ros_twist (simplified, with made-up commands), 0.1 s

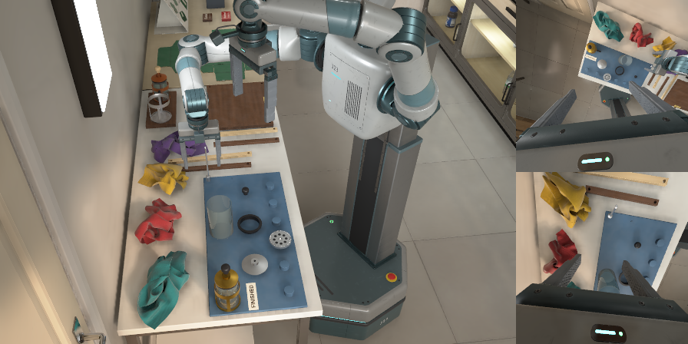R 574 -199 204, 0 0 -100, -89 46 0, 99. L 584 142 647, 0 0 -100, 0 -100 0, 128. Base. Camera 1169 1035 1377, -41 -62 -67, -83 56 -1

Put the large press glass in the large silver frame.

right_twist: {linear: {x: 0.043, y: 0.234, z: -0.024}, angular: {x: 0.00, y: 0.00, z: 0.00}}
right_gripper: {position: 0.099}
left_twist: {linear: {x: 0.000, y: 0.000, z: 0.000}, angular: {x: 0.00, y: 0.00, z: 0.00}}
left_gripper: {position: 0.128}
cmd_vel: {linear: {x: 0.000, y: 0.000}, angular: {z: 0.00}}
